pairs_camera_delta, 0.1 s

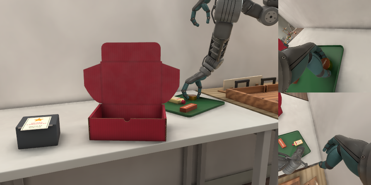R 344 -380 1354, 25 96 12, -90 18 39, 40, tips 15 19 124, 21 74 125, 4 75 125, -12 75 122. L 286 19 1353, 0 98 22, 100 1 -5, 45, tips 15 -15 124, 21 -75 125, 4 -75 125, -12 -72 121. Base. Camera 1145, -1 -97 -22

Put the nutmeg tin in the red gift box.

R: position x=+0 y=+0 z=+0 grip=+1 thumb thumb_x=-1 thumb_y=-1 thumb_z=+0 index index_x=+0 index_y=+0 index_z=+0 middle middle_x=+0 middle_y=+0 middle_z=+0 ring ring_x=+0 ring_y=+0 ring_z=+0 | L: position x=+0 y=+0 z=+0 grip=-16 thumb thumb_x=+1 thumb_y=-11 thumb_z=-1 index index_x=+0 index_y=+4 index_z=-1 middle middle_x=+1 middle_y=+0 middle_z=-1 ring ring_x=+0 ring_y=+0 ring_z=+0 | base forward=+0 left=+0 turn_left=+0.0
